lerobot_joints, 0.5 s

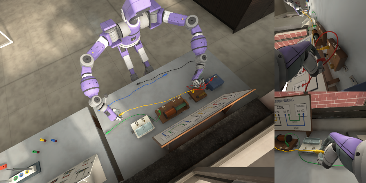R joints 135 61 -129 57 -19 40 160, 638 -410 127, 7 59 -81, 99 -12 0, 1, tips 16 34 106, 19 56 108, 7 45 62, -10 43 56. L joints 121 45 -121 69 34 18 -9, 732 231 83, 88 2 -48, -4 100 -4, 2, tips 18 -34 106, 19 -57 107, 6 -45 63, -10 -43 56. Torso joints 355. Base. Camera 1053 -364 1158, -45 12 -88, 46 88 -12
{"right_j1.pos": 134.5, "right_j2.pos": 60.7, "right_j3.pos": -128.6, "right_j4.pos": 57.4, "right_j5.pos": -19.1, "right_j6.pos": 40.4, "right_j7.pos": 159.6, "right_grip.pos": 1, "right_thumb_x.pos": 16.2, "right_thumb_y.pos": 34.3, "right_thumb_z.pos": 106.2, "right_index_x.pos": 18.5, "right_index_y.pos": 56.4, "right_index_z.pos": 107.8, "right_middle_x.pos": 6.8, "right_middle_y.pos": 44.8, "right_middle_z.pos": 62.4, "right_ring_x.pos": -9.8, "right_ring_y.pos": 43.2, "right_ring_z.pos": 55.9, "left_j1.pos": 121.4, "left_j2.pos": 45.1, "left_j3.pos": -121.3, "left_j4.pos": 68.9, "left_j5.pos": 33.5, "left_j6.pos": 18.4, "left_j7.pos": -9.0, "left_grip.pos": 2, "left_thumb_x.pos": 18.4, "left_thumb_y.pos": -34.2, "left_thumb_z.pos": 105.8, "left_index_x.pos": 18.8, "left_index_y.pos": -57.3, "left_index_z.pos": 107.5, "left_middle_x.pos": 6.2, "left_middle_y.pos": -44.6, "left_middle_z.pos": 63.2, "left_ring_x.pos": -10.4, "left_ring_y.pos": -43.1, "left_ring_z.pos": 56.0, "t1.pos": 354.8, "forward.pos": 0.0, "left.pos": 0.0, "turn_left.pos": 0.0}

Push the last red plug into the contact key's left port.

{"right_j1.pos": 134.5, "right_j2.pos": 60.7, "right_j3.pos": -128.6, "right_j4.pos": 57.3, "right_j5.pos": -19.1, "right_j6.pos": 40.4, "right_j7.pos": 159.6, "right_grip.pos": 0, "right_thumb_x.pos": 17.3, "right_thumb_y.pos": 43.1, "right_thumb_z.pos": 101.7, "right_index_x.pos": 20.4, "right_index_y.pos": 47.4, "right_index_z.pos": 103.4, "right_middle_x.pos": 6.8, "right_middle_y.pos": 44.8, "right_middle_z.pos": 62.3, "right_ring_x.pos": -9.8, "right_ring_y.pos": 43.2, "right_ring_z.pos": 55.9, "left_j1.pos": 118.2, "left_j2.pos": 44.8, "left_j3.pos": -118.8, "left_j4.pos": 67.9, "left_j5.pos": 33.4, "left_j6.pos": 17.9, "left_j7.pos": -11.8, "left_grip.pos": 1, "left_thumb_x.pos": 18.6, "left_thumb_y.pos": -36.6, "left_thumb_z.pos": 104.0, "left_index_x.pos": 19.5, "left_index_y.pos": -53.3, "left_index_z.pos": 105.5, "left_middle_x.pos": 6.2, "left_middle_y.pos": -44.8, "left_middle_z.pos": 63.8, "left_ring_x.pos": -10.6, "left_ring_y.pos": -42.3, "left_ring_z.pos": 56.7, "t1.pos": 354.8, "forward.pos": 0.1, "left.pos": 0.2, "turn_left.pos": 0.0}
